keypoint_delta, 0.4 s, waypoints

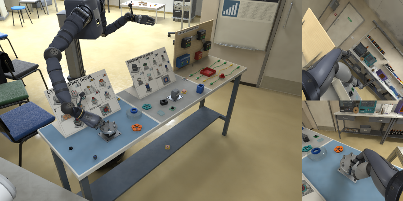R -283 875 1068, 31 81 50, 86 -2 -50, 1, tips 16 35 124, 16 59 125, 7 44 70, -10 41 62, -21 40 56. L -32 498 1868, 29 7 -96, -96 6 -28, 96, tips 15 12 123, 21 -106 124, 4 -106 125, -13 -107 122, -28 -104 102. Base. Camera 963, 1 56 83, 100 -1 0

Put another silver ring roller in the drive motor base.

R500509500504499498496500503t499504499i501498499m500500500r500500500l500500500 L500500500 B500500500
